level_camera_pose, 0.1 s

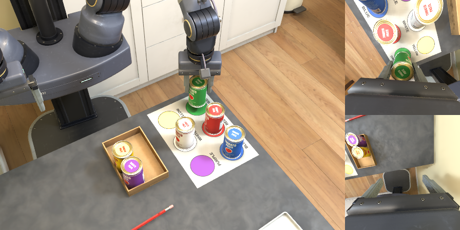R -354 634 504, 0 100 0, -91 0 -41, 110. L 64 788 716, 0 100 0, -100 0 1, 52. Camera 874, -1 79 62, 100 1 0
R411659376500600500409500459110 L516697429500600500400500501052

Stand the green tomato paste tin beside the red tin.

L516701429500600500400500501040
